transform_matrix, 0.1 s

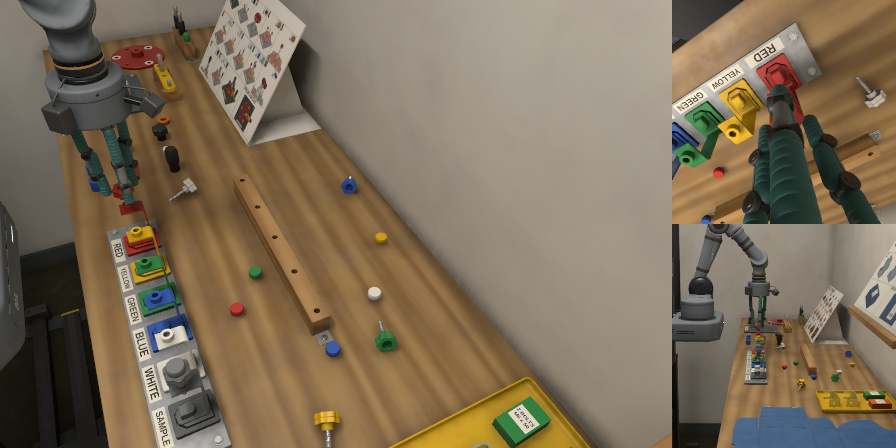R 314 183 145, 0 0 -100, -18 98 0, 37. Base. Camera 318 -529 672, 36 63 -69, 89 -46 4
matrix: -0.983 -0.183 0.002 0.314 -0.183 0.983 -0.001 0.183 -0.002 -0.001 -1.000 0.145; gripper: 0.037
base: 0.000 0.000 0.000

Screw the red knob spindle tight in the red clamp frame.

matrix: -0.987 -0.162 0.002 0.314 -0.162 0.987 -0.001 0.183 -0.001 -0.001 -1.000 0.145; gripper: 0.040
